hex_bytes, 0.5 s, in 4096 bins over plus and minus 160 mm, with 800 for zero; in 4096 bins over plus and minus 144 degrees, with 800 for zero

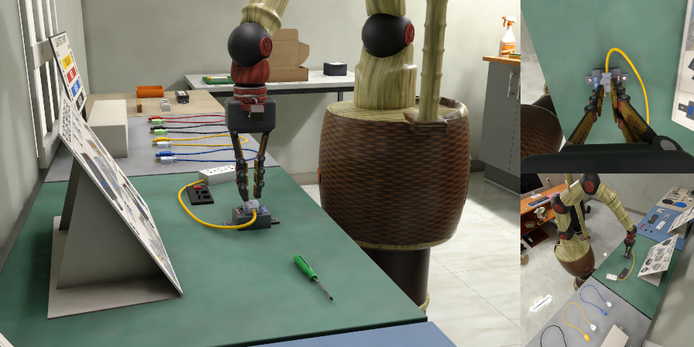R -22 345 1056, -1 100 -1, -98 -1 -20, 14. Base. Camera 419, 0 29 96, 100 1 0

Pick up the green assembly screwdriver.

7BF810716800800800E4D800800800
